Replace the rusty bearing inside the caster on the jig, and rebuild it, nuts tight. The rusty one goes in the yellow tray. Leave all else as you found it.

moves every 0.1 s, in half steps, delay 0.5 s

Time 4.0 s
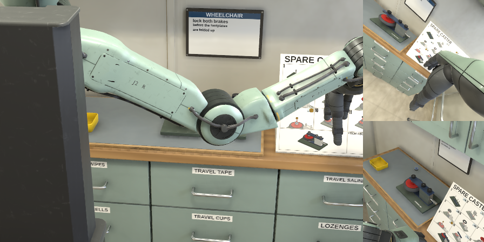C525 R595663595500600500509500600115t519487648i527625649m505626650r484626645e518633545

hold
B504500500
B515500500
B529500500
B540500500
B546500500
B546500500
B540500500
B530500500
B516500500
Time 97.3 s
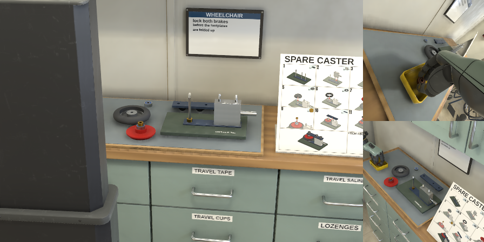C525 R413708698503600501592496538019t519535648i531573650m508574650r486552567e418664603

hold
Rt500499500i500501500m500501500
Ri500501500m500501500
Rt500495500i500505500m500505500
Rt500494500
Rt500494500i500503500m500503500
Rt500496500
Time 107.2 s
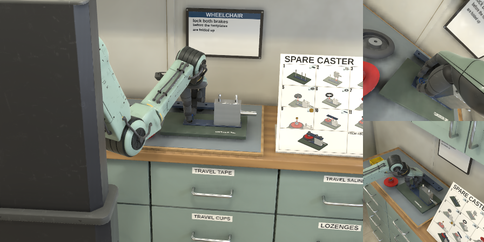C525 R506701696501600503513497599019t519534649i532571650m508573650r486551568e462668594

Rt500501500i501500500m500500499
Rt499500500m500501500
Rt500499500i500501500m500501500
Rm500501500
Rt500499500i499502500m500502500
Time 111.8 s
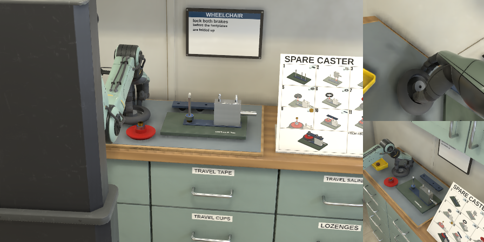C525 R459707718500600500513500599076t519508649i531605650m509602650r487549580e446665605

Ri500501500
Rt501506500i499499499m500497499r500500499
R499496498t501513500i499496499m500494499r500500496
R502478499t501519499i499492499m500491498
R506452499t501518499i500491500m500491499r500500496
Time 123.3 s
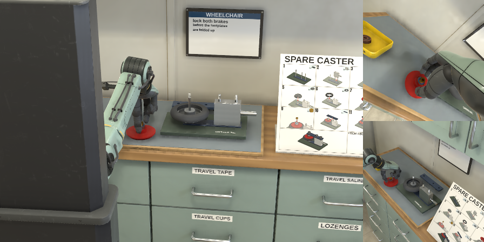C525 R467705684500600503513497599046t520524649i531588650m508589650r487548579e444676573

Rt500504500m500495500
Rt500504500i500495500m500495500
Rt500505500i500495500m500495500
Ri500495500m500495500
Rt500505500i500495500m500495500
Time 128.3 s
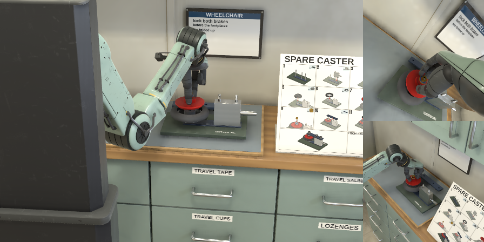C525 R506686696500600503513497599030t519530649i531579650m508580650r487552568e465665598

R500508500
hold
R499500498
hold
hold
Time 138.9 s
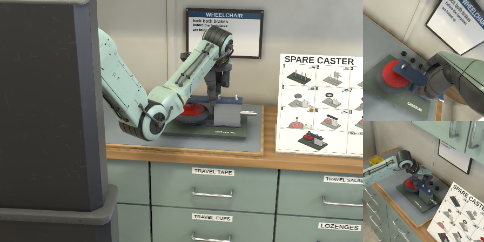C525 R524687694500600500513500599037t519527649i531583650m508583650r487552568e475660601

Rt500497500r500499506
Rr500499506
Rr500498505
R500486500r500498504
R500464500
R499460503t500504500i500496500m500497500
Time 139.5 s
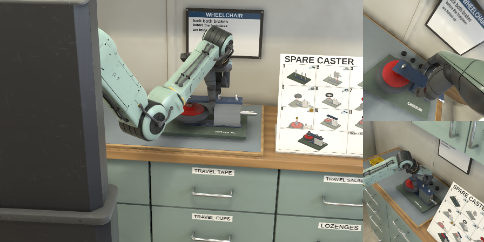C525 R524687694500600500513500599052t520520649i531591650m508591650r487551573e475660601

R495474508t500505500i500494500m500495500r500500501
R487490517
R481498530t500504500i500495500m500495500
R471500545t500503500m500496500
R460500558t500503500
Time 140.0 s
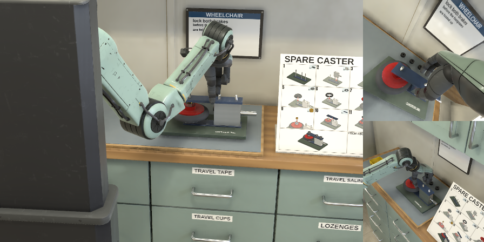C525 R524681694501600500513500599051t519521648i531591650m508591650r487548579e476659602

R453500570i500498500m500499500
R448500577t501509499i499495499m500496499r500500498
R447510580t500501500i500501500m501500500r499500500
R449532574i500502500m500501500r500500501
R456558563r500500501
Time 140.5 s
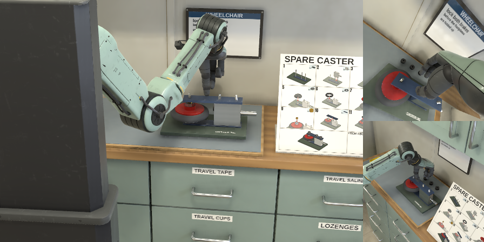C525 R518680704500600499513501599037t519527648i531583650m508583650r487548580e474656609

R467578550503500501500
R476582535
R485568523
R493546511
R497520502
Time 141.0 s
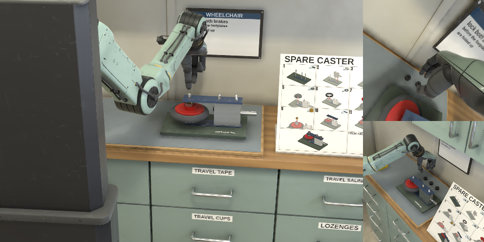C525 R505685723500600499513501599034t520530648i531583650m508583649r486548580e470651618

hold
hold
hold
hold
R500518500
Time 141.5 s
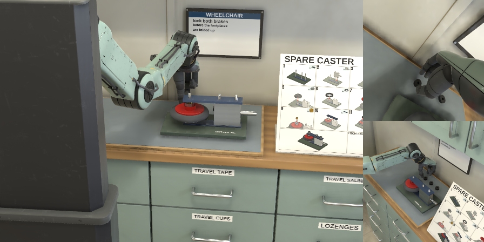C525 R500702731500600499513501599036t520529648i531583650m508584650r486548580e467649621

R502532499
R502530499
R500518500
R500510500
hold
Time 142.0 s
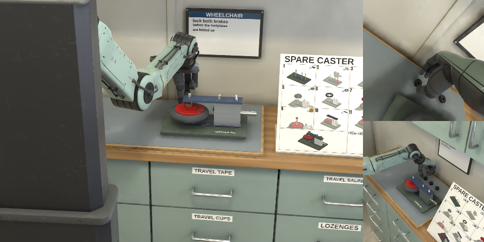C525 R500704730500600500513500599036t520529648i531583650m508584650r486548580e467649621

hold
Rt500502500i500498500m500499500
Rt500505500i500495500m500496500
Ri500495500
Rt500504500i500495500m500496500
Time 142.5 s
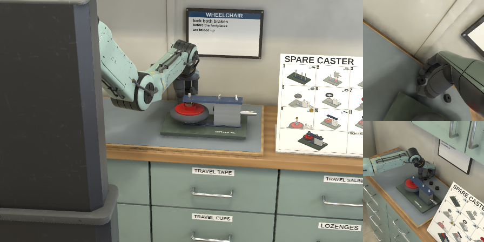C525 R500709730500600500513500599036t520529648i531583650m508584650r486548580e467649621

Rt500504500i500495500m500496500
Ri500495500m500496500
Rt500504500i500495500m500496500
Rt500499500i500500499m500496500
Ri500500499m500496500
Rt500503499i499497499m500500499
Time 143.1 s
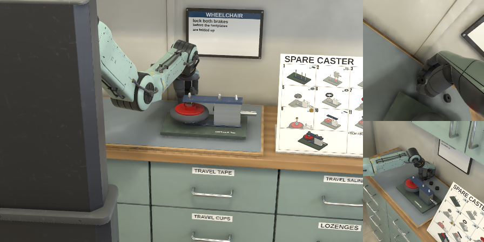C525 R500709730500600500513500599025t520534649i531578650m508579650r486548580e467649621

Rt501510498i499494499m500499499r500500498
Rr500500496
R500496500t501510498m500497499
R500478500i499494499r500500496
R499458498500498500500r500500497
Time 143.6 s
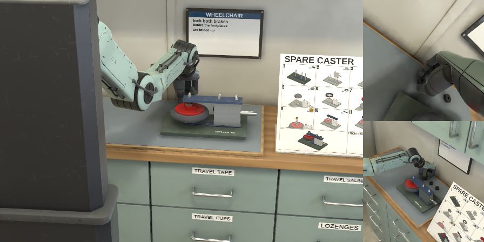C525 R500709730500600500513500599022t519534649i531576650m508574650r486548580e467649621

R500436493500494500500t501510498i499493498m500496499r500500497
R504420486500490500500r500501497
R506412478500486500500t501512497i499492498r500501497
R506410471498480501500t502513496i499492498m500495498r500501497
R508414465498474501500r500501497
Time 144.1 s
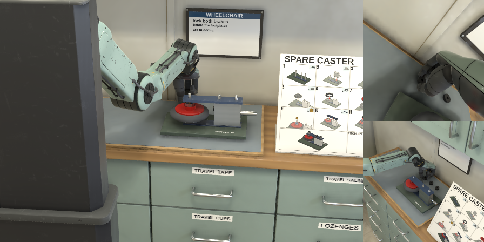C525 R500705730500600500513500599020t519536649i531575650m508575649r486548575e467649621

R509420460498470501500r500501497
R510442454498468501500
R509466453498466501500r500502499
R511488452498466501500
R511498452498466501500
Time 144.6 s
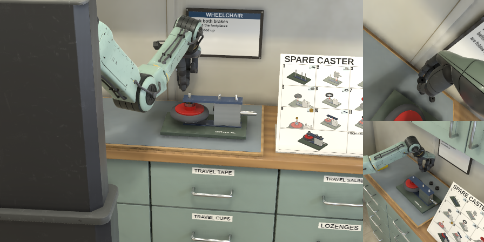C525 R501685726500600501502499600019t519536649i531574650m508575650r486549571e469649620

R509502453498464501500
R509500453498466501500
R509500455498470501500
R509502460498472501500
R507500468498476501500
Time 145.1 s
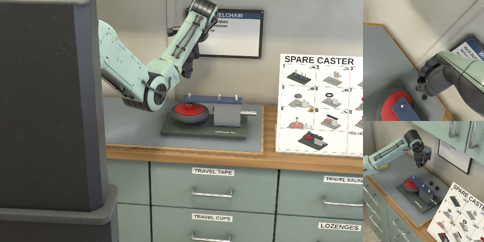C525 R504672713501600501472499596019t519536648i531574650m508574650r486552568e476648618

R506500475498482501500
R504502484498488501500
R501502490498494501500
R500500496498496501500
hold
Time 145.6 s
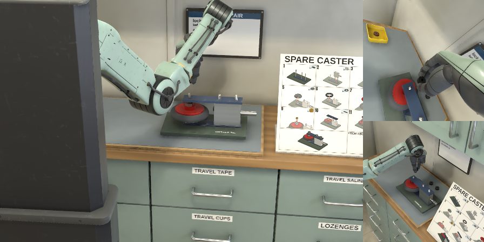C525 R506672701501600501444500583019t519536648i531574650m508574650r486552568e480648614

hold
hold
hold
R498514497
R497530495t503512497i498491497
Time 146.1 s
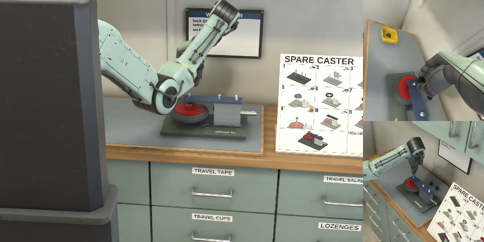C525 R507672697500600500436500577019t519536648i531574650m508574650r486552568e482648614

R498534497
R500528500
R500524500
R499520498500506500500
R499520498500536500500m499497499
R497518499497568499500
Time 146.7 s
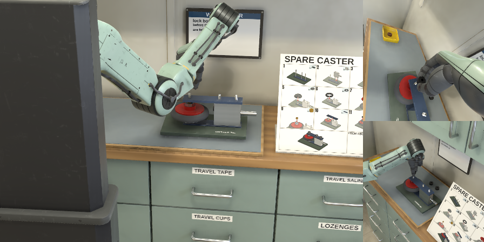C525 R506675696500600500435500576019t519536648i531574650m508574649r486552568e482649613

R497514499498580501500
R500502500502582499500
R500498500501580497500
R500498500502554499500
R501500502502522499500
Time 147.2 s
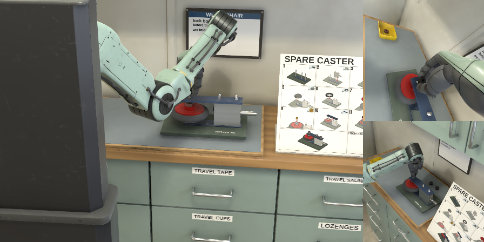C525 R506680696500600500451500587019t520535648i531574650m508574649r486552568e476656607

hold
Rt500513497m500498499
hold
hold
R501496502
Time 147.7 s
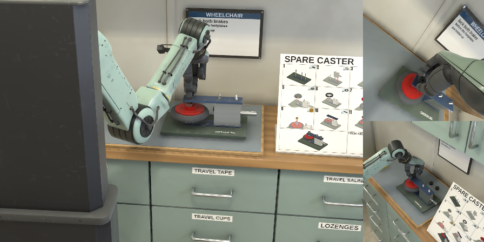C525 R506681696499600501513500599019t520536648i531574650m507574649r486552568e467663601

R501492502
hold
R500500500
R500502500
R500504500
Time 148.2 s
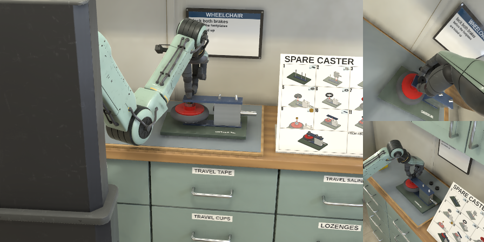C525 R506681696500600500514500599019t520535649i531574650m507574649r486552568e466663601

R501506502
hold
R500502500
R500502500
hold
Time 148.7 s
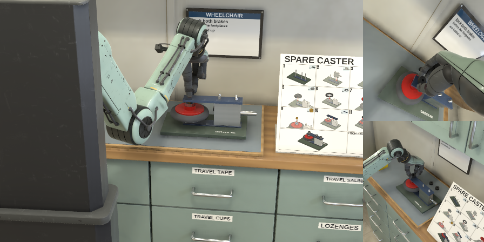C525 R506681696500600500514500599019t519536649i531574650m507574649r486552568e466663601

R503502501
hold
R501502502
hold
R501504502
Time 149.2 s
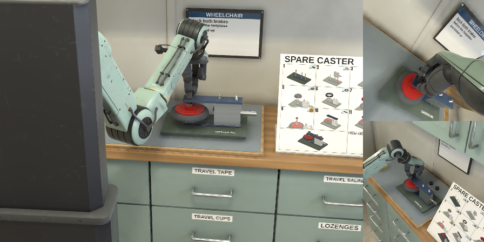C525 R506681696500600500514500599019t519536649i531574650m507574649r486552568e466663601

hold
hold
hold
hold
hold
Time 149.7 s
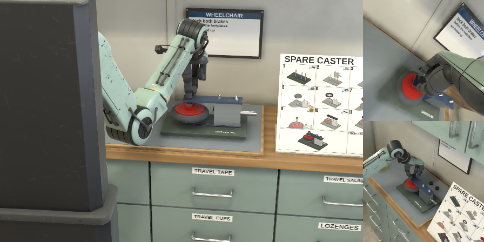C525 R506682696500600500513500599019t519536649i531574650m507574649r486552568e466663601

Rt500506499i499495499m500499500
Rt500499500i500499500m500499500
Ri500501500m500501500
hold
Rt500500499i500501500m500502500
Rt500499500i500502500m500502500
Rt500496500i500506500m500505500r500500501
Rt500494500i500508499m500506500r500498505
Rt500497500i500506500r500499506
Rm501503501r500499506
R492498510r500499506
R477494532i500499500r500498505
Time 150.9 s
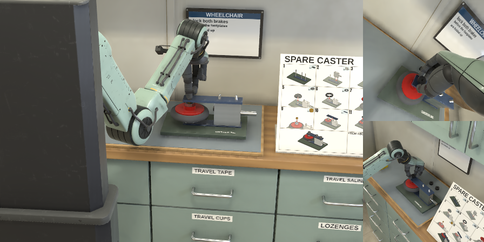C525 R506682696500600500514500599024t519533649i531576650m507576649r486552568e466663600

R477494544r500498504
R490496543t501503500
R510498536t500508499
R530500524t498510499
R543500507t496509499
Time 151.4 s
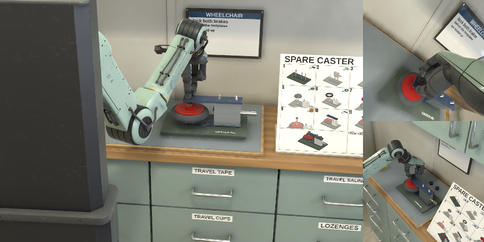C525 R505682698500600500514500599035t519528649i531583650m508582650r486550576e466663601

R547500489t493504499
R534502471t492498500
R514504461t494494501
R490502464t497492501
R468500477t500492501
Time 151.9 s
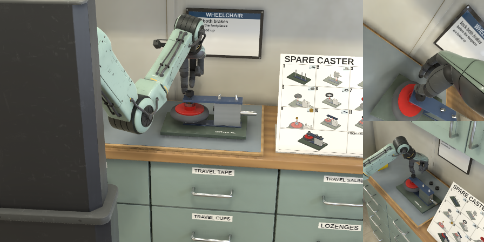C525 R505681707500600500514500599030t526533648i531582650m508582650r486548579e467659608

R459502494t502494501
R458502511t506496501
R469502525t509501501
R485502537t510506500
R508500537t507510499
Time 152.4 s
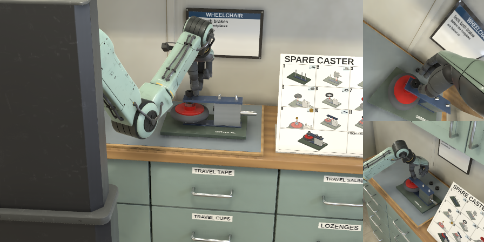C525 R510681700500600501514499599031t514533648i531582650m508582650r486548579e469660604

R531500528500500500500t503512498
R543500510t499511498
R547498489t494507499
R537500472t492501500
R516502460t491495501
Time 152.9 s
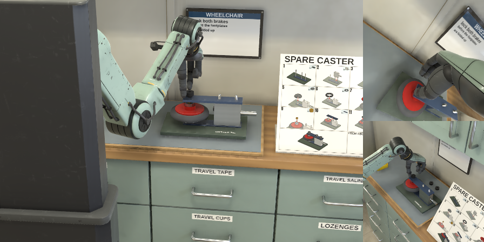C525 R502682704500600500513500599042t522521650i531582650m508582650r486548579e466661605

R492504463t494491502
R468504477t497488503
R457504493t500488503
R455504510t506491502
R466502525t510497501
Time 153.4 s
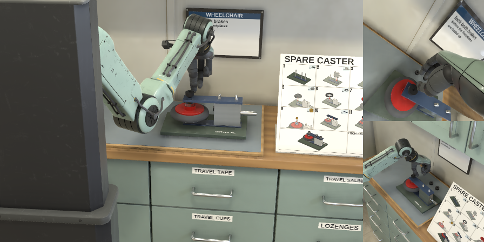C525 R511681704500600500514500599023t521541646i531582650m508582650r486548579e470658607

R483502538t511504500
R508502537t508509500
R531500526t504511499
R542498508t499512499
R545498490t494509498
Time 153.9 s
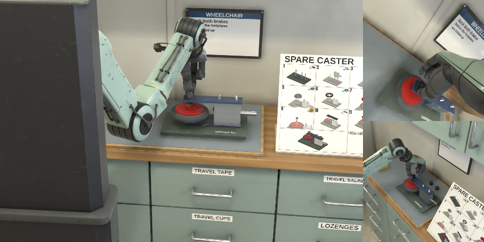C525 R503681701500600500513500599044t515519650i531582650m508582650r486548579e466662604

R539502472t491502499
R519504461t489495501
R503504466t492490502
R494504482t495487503
Rt499489502
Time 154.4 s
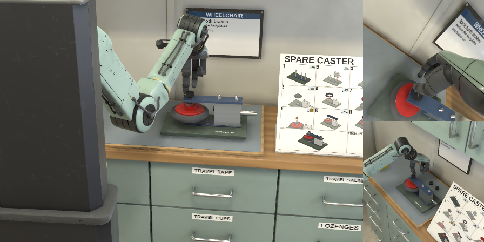C525 R508681707500600500514500599026t529537647i531582650m508582650r486548579e469658608

Rt500493501
R501500502t502496500
Rt503499500
Rt503503500
hold
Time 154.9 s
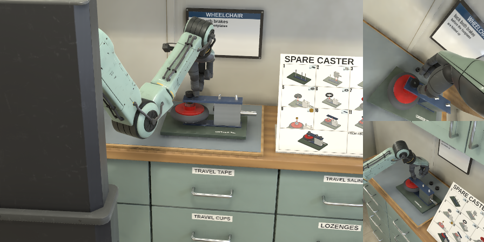C525 R511682700500600500514500599033t516531648i531582650m508582650r486548579e470660604

Rt502504500
R489500497
R474500492t503504500
R461500497
R455500510t507504500
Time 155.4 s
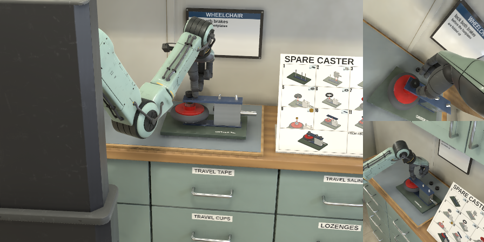C525 R511682701500600500513500599036t518527649i531582650m508582650r486548579e469660604

R464500526t509507499
R484500540t508510498
R511500538t504511498
R531500526t500508498
R540500504t497501500
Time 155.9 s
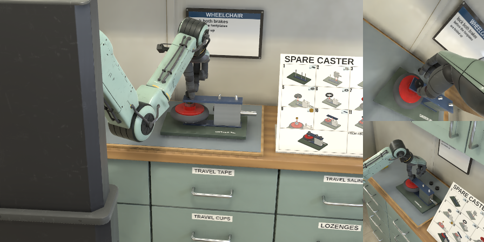C525 R506682699500600500513500599039t514524649i531582650m508582650r486548579e467662603

R539498487t495497501
R528502472t494494501
R511504463t495491502
R489504458t498490502
R466502457t500489502
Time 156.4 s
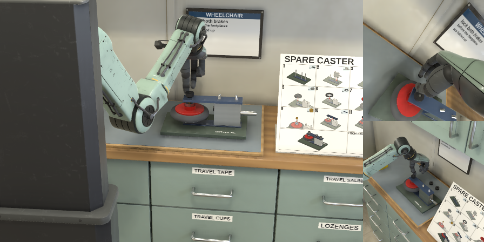C525 R506682707500600500513500599028t525536647i531582650m508582650r486548579e468659608

R462502467t502490502
Rt503494501
R496500498t502501500
Rt501504499
R502502499
